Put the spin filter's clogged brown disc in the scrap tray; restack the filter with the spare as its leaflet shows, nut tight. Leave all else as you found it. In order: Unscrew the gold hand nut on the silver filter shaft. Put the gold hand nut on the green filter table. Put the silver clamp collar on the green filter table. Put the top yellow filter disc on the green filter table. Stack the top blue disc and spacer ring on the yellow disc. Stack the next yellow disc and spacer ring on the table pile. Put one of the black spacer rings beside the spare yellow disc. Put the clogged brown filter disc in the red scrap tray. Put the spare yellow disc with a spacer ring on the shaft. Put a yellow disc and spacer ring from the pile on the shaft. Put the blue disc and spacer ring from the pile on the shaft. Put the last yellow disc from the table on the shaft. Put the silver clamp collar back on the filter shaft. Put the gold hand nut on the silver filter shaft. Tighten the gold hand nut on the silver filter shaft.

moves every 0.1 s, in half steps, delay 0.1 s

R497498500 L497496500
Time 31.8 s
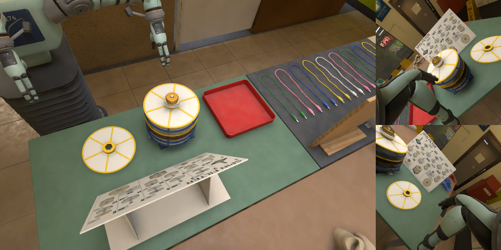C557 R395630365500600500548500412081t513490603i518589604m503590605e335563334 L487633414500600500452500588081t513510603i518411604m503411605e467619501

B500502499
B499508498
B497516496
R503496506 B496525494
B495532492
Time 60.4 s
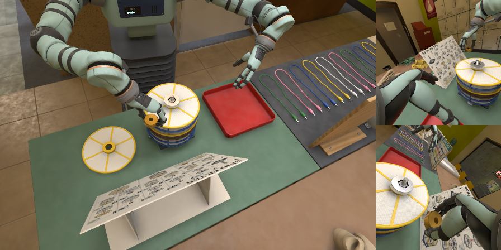C557 R486636343500600500596500471036t513514605i517563606m503564606e407609392 L555628389450587504508500600081t513510603i518411604m503411605e592620477

R481556471500528500500e493520501
R485584481499518499500
R492598491497510500500
R496602498
R497602503
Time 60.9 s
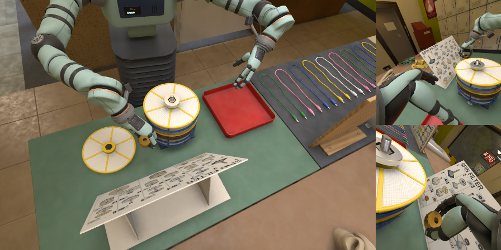C557 R482652336500600500587500451036t513514605i517563606m503564606e404617393 L555628389450587504508500600081t513510603i518411604m503411605e592620477

R498596504
R498578504
R498556504
R498528504
R497506503
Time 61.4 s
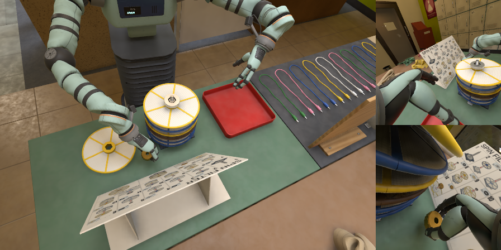C557 R482678335500600500587500450036t513514605i517563606m503564606e407630396 L555628389450587504508500600081t513510603i518411604m503411605e592620477

hold
hold
hold
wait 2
R498510504
R498526504
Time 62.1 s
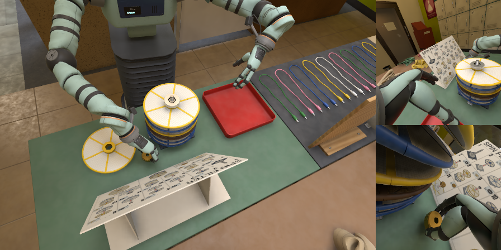C557 R482681335500600500587500450036t513514605i517563606m503564606e407631396 L555628389450587504508500600081t513510603i518411604m503411605e592620477

R499530501
R497524503
R497514503t500520496m501493498
R497504503
hold
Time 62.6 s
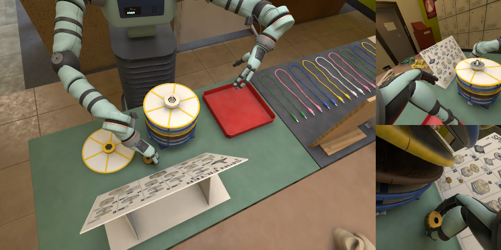C557 R482688336500600500587500450036t512514605i517563606m503564605e409634397 L555628389450587504508500600081t513510603i518411604m503411605e592620477

hold
hold
Rt500510499i500494499m500496499
R497498503500498500500t500501500i500500501m500500501
Rt500499500i500501500m500501500
Rt500499500i500502500m500502500
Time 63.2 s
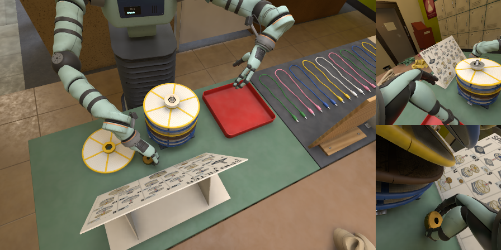C557 R482688336500600500587500451039t512513605i518564606m503565606e409634397 L555628389450587504508500600081t513510603i518411604m503411605e592620477

R499498501500502500500t500498499i500502499m500502499
Rt500497500i500503500m500503500
R497496503t501492500i500508500m500508500
R497492503t501488500i500512500m501512500
R497470503i500511500m501511500
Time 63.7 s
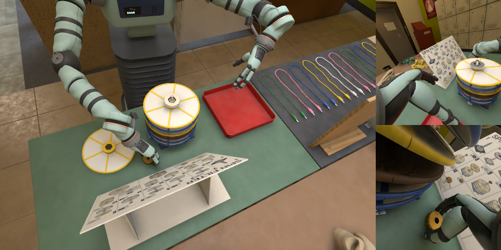C557 R482688336500600500587500450047t512509605i518569606m503569606e409635397 L555628389450587504508500600081t513510603i518411604m503411605e592620477

R497442503
R497416503e489456486
R497398503
R499392501
R499392501
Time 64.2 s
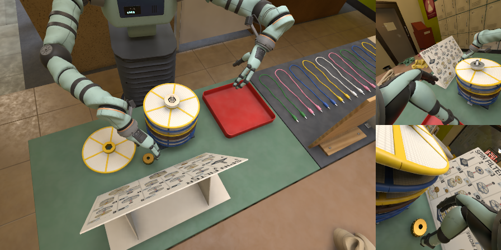C557 R482668336500600499587499450068t513499604i518579606m504580606e405626394 L555628389450587504508500600081t513510603i518411604m503411605e592619477

R499392501
R500394506503500500500
R504404519509504495500
R509420533516510488500
R511442544523512484500
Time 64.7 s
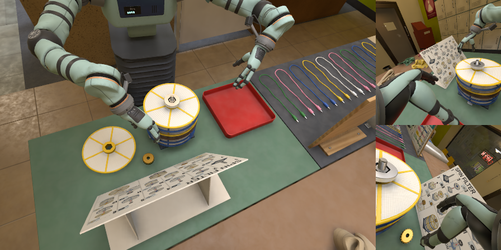C557 R483641338503600504585499448068t513499604i518579606m504580606e404612392 L555628389450587504508500600081t513510603i518411604m503411605e592620477

R515458551526514481500
R515466554526516481500
R515472554526516481500
R515478554528516480500
R514484553526514481500
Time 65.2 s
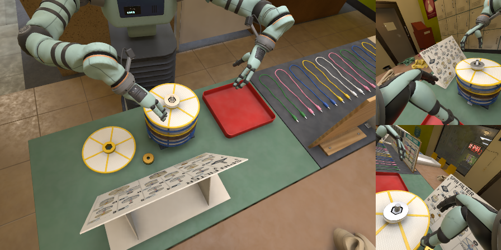C557 R489631353523594525577498436068t513499604i518579606m504580606e399609392 L555628389450587504508500600081t513510603i518411604m503411605e592620477

R510498543522510485500
R508508531516508488500
R504508516
R500502506
hold
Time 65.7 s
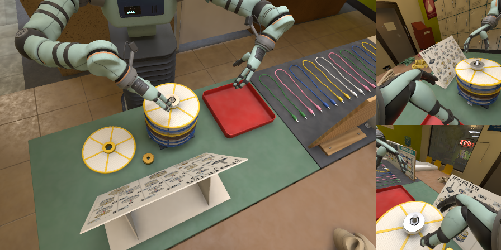C557 R492631361535587535571500430068t513499604i518579606m504580606e395613393 L555628389450587504508500600081t513510603i518411604m503411605e592620477

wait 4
Rm500499500
Rt500498500i499503499m500487497
Rt500494500i497506499m500469486
Rt500492499i496508498m501461466
Rt500493499i496507499m502472462
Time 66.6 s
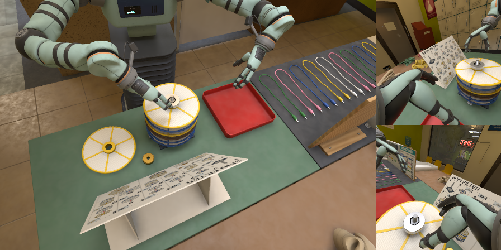C557 R492632361535587535571500430063t513495604i516584605m503557597e395613393 L555628389450587504508500600081t513510603i518411604m503411605e592620477

Rm501487475
hold
Rm500499495
hold
R504504507t500505501i500490501
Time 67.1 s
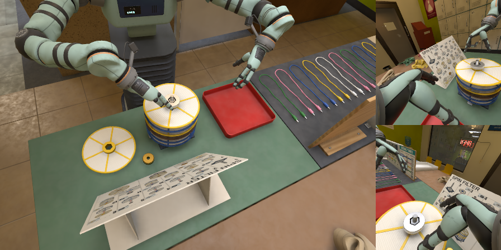C557 R492632361535587535571500430061t513490603i513589604m505537564e395613393 L555628389450587504508500600081t513510603i518411604m503411605e592620477

R514518517t500508501i500491502e507506499
R520528528t500507502i500489502m500500499
R524534532t500503500i500498500m501500500
R526534531t500502500i500498500m501500500
R523530528501500499500t500510501i500492501m500500499
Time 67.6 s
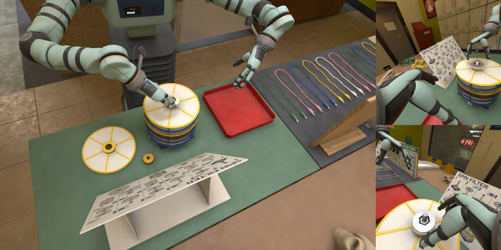C557 R497638366535587535571500430048t513497605i513578606m505537562e396615393 L555628389450587504508500600081t513510603i518411604m503411605e592620477

R515520522t500500499i500501500m499500500
R505508511t500500499
Rt500497499m500500501
hold
hold
hold
